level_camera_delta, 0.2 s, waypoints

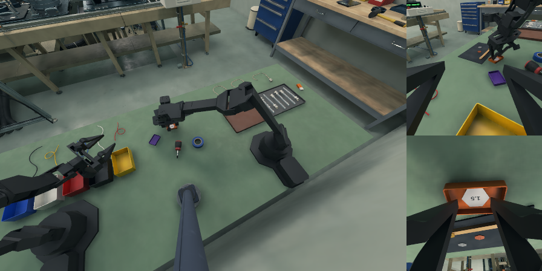R -180 635 460, -5 94 34, -98 1 -18, 37. L -400 501 275, 51 20 84, 84 10 -54, 66. Camera 653, 0 85 52, 100 0 0

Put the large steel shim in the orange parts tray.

R504471497500500501516 L500500500
